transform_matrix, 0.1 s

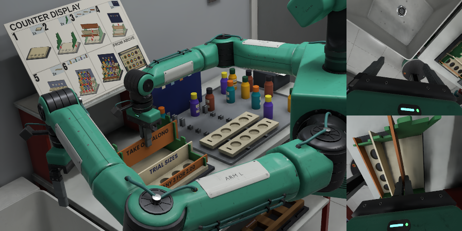R 622 -88 123, 0 -1 -100, 90 -43 0, 4. L 617 345 259, 0 0 -100, 0 -100 0, 110. Base. Camera 35 1181 939, 32 -83 -46, -94 -32 -8
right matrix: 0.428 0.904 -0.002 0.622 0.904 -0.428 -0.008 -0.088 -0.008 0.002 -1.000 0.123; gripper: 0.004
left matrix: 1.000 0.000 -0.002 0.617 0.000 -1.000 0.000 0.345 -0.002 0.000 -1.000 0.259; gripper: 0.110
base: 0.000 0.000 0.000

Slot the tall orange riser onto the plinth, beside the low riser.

right matrix: 0.428 0.904 -0.002 0.621 0.904 -0.428 -0.008 -0.087 -0.008 0.002 -1.000 0.123; gripper: 0.020
left matrix: 1.000 0.000 -0.002 0.617 0.000 -1.000 0.001 0.344 -0.002 -0.001 -1.000 0.259
